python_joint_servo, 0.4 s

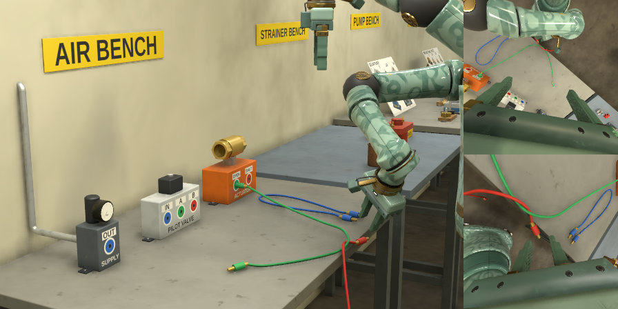R joints 94 -6 -115 101 -142 123 32, 355 -36 922, 20 -52 -83, 49 -68 54, 34. L joints 136 -1 -105 54 -94 128 -171, 482 -3 1304, 0 0 -100, 0 100 0, 110. Torso joints 359. Base. Camera 584 1553 1434, 6 -97 -22, -100 -6 -1
right.servo_j([1.646, -0.097, -2.013, 1.755, -2.470, 2.151, 0.562])
right.gripper.move(0.034)
left.servo_j([2.374, -0.016, -1.833, 0.948, -1.648, 2.227, -2.991])
left.gripper.move(0.110)
torso.move(0.359)
base.move(0.000, 0.000, 0.000)

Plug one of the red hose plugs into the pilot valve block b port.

right.servo_j([1.630, -0.097, -2.022, 1.746, -2.480, 2.138, 0.568])
left.servo_j([2.373, -0.015, -1.833, 0.948, -1.648, 2.227, -2.990])
